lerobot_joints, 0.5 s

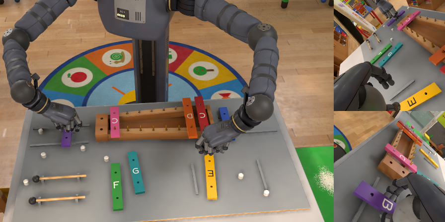R joints 66 27 -65 72 101 -84 -73, 551 -90 45, 0 0 -100, -36 93 0, 25, tips 15 27 124, 24 67 125, 6 67 125, -10 40 62, -21 40 55. L joints 93 59 -96 57 130 -81 -80, 580 423 140, 0 0 -100, -27 96 0, 35, tips 16 -22 124, 23 -72 126, 6 -72 125, -10 -40 66, -21 -39 60. Torso joints 633. Camera 1389 499 1104, -68 -19 -71, -28 96 1
{"right_j1.pos": 65.7, "right_j2.pos": 27.3, "right_j3.pos": -65.0, "right_j4.pos": 71.5, "right_j5.pos": 100.9, "right_j6.pos": -83.7, "right_j7.pos": -73.0, "right_grip.pos": 26, "right_thumb_x.pos": 15.4, "right_thumb_y.pos": 26.9, "right_thumb_z.pos": 123.9, "right_index_x.pos": 23.5, "right_index_y.pos": 66.8, "right_index_z.pos": 125.1, "right_middle_x.pos": 6.5, "right_middle_y.pos": 66.5, "right_middle_z.pos": 125.0, "right_ring_x.pos": -9.6, "right_ring_y.pos": 40.1, "right_ring_z.pos": 61.7, "right_little_x.pos": -20.6, "right_little_y.pos": 39.5, "right_little_z.pos": 55.4, "left_j1.pos": 93.0, "left_j2.pos": 58.8, "left_j3.pos": -95.9, "left_j4.pos": 56.9, "left_j5.pos": 129.5, "left_j6.pos": -80.5, "left_j7.pos": -80.3, "left_grip.pos": 36, "left_thumb_x.pos": 15.5, "left_thumb_y.pos": -21.9, "left_thumb_z.pos": 124.5, "left_index_x.pos": 23.3, "left_index_y.pos": -71.7, "left_index_z.pos": 125.8, "left_middle_x.pos": 6.5, "left_middle_y.pos": -71.7, "left_middle_z.pos": 124.7, "left_ring_x.pos": -9.5, "left_ring_y.pos": -39.7, "left_ring_z.pos": 65.6, "left_little_x.pos": -21.0, "left_little_y.pos": -39.4, "left_little_z.pos": 59.5, "t1.pos": 633.3}

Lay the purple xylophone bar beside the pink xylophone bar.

{"right_j1.pos": 68.8, "right_j2.pos": 19.3, "right_j3.pos": -67.1, "right_j4.pos": 81.8, "right_j5.pos": 97.9, "right_j6.pos": -79.8, "right_j7.pos": -54.5, "right_grip.pos": 10, "right_thumb_x.pos": 17.0, "right_thumb_y.pos": 46.1, "right_thumb_z.pos": 118.3, "right_index_x.pos": 22.4, "right_index_y.pos": 56.5, "right_index_z.pos": 121.9, "right_middle_x.pos": 6.2, "right_middle_y.pos": 56.0, "right_middle_z.pos": 121.1, "right_ring_x.pos": -9.5, "right_ring_y.pos": 40.6, "right_ring_z.pos": 57.6, "right_little_x.pos": -20.6, "right_little_y.pos": 39.8, "right_little_z.pos": 52.9, "left_j1.pos": 92.9, "left_j2.pos": 58.8, "left_j3.pos": -96.0, "left_j4.pos": 56.9, "left_j5.pos": 129.5, "left_j6.pos": -80.4, "left_j7.pos": -80.3, "left_grip.pos": 36, "left_thumb_x.pos": 15.4, "left_thumb_y.pos": -21.5, "left_thumb_z.pos": 124.5, "left_index_x.pos": 23.3, "left_index_y.pos": -71.8, "left_index_z.pos": 125.8, "left_middle_x.pos": 6.5, "left_middle_y.pos": -71.3, "left_middle_z.pos": 124.7, "left_ring_x.pos": -9.7, "left_ring_y.pos": -40.1, "left_ring_z.pos": 65.0, "left_little_x.pos": -21.3, "left_little_y.pos": -39.1, "left_little_z.pos": 58.9, "t1.pos": 634.2}
